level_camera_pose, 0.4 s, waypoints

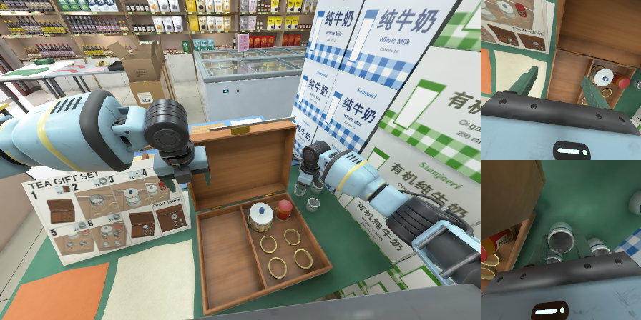R 269 574 444, -1 100 1, 50 -1 87, 45. L -139 352 286, -5 98 17, 96 0 26, 85. Base. Head -6 42. Camera 631, 0 67 74, 100 0 0
R567644361499600501550499587045 L465588322495598517596500526085 B500500500 E500500

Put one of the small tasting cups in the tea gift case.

R564633342499600501556500583039
